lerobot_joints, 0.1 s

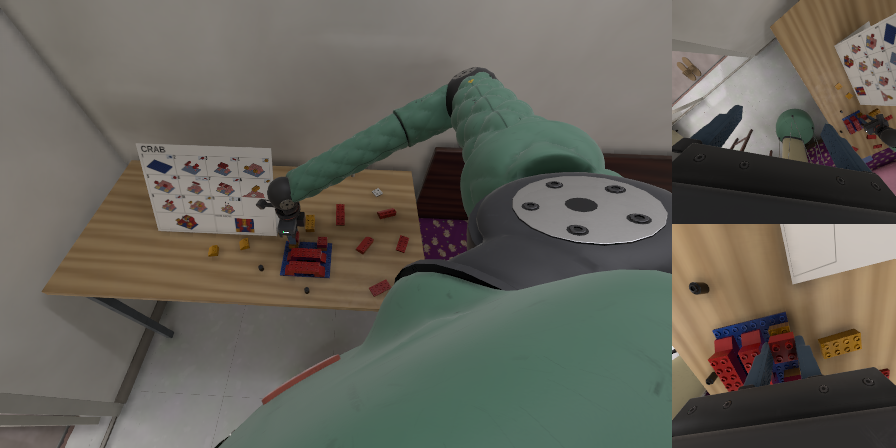R joints 66 54 -104 114 61 -67 21, 591 -255 779, 0 0 -100, 73 -69 0, 31. L joints 109 57 -95 107 103 -98 50, 733 324 1315, 0 0 -100, 0 -100 0, 110. Torso joints 803. Head -39 54. Camera 120 -45 1552, 44 -37 -82, -63 -78 1
{"right_j1.pos": 66.1, "right_j2.pos": 54.3, "right_j3.pos": -103.9, "right_j4.pos": 114.4, "right_j5.pos": 61.2, "right_j6.pos": -66.9, "right_j7.pos": 21.2, "right_grip.pos": 28, "left_j1.pos": 108.8, "left_j2.pos": 57.4, "left_j3.pos": -94.6, "left_j4.pos": 107.1, "left_j5.pos": 102.6, "left_j6.pos": -97.6, "left_j7.pos": 50.1, "left_grip.pos": 100, "t1.pos": 803.3, "pan.pos": -39.1, "tilt.pos": 54.4}

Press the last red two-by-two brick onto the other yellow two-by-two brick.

{"right_j1.pos": 65.9, "right_j2.pos": 53.9, "right_j3.pos": -103.9, "right_j4.pos": 114.3, "right_j5.pos": 60.9, "right_j6.pos": -66.8, "right_j7.pos": 21.1, "right_grip.pos": 1, "left_j1.pos": 108.8, "left_j2.pos": 57.5, "left_j3.pos": -94.6, "left_j4.pos": 107.1, "left_j5.pos": 102.7, "left_j6.pos": -97.6, "left_j7.pos": 50.1, "left_grip.pos": 100, "t1.pos": 803.3, "pan.pos": -39.0, "tilt.pos": 54.4}
